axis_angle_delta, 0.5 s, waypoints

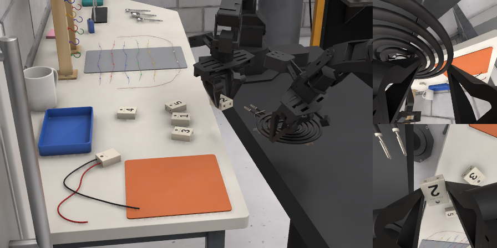R 251 -102 80, 3 -6 -100, 91 41 0, 34. L 192 92 93, 39 -30 -87, 76 64 12, 42. Camera 586 959 639, -20 -85 -49, -97 23 0

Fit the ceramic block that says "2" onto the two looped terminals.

right position: -4.2 1.5 0.3; rotation: 0.04 0.07 -1.00 5.9; gripper: 2.4
left position: 0.0 0.0 0.0; gripper: 3.1
